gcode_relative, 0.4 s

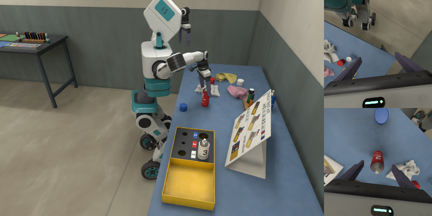R 350 -267 129, 20 3 -98, -12 99 0, 106. L 314 343 258, 0 0 -100, -31 95 0, 128. Base. Camera -90 -1537 888, 9 82 -57, 99 -12 -1

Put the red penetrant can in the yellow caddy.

T1 G91 G1 X5.4 Y1.8 Z-26.2 A0.0 B0.0 C0.0 S93.2
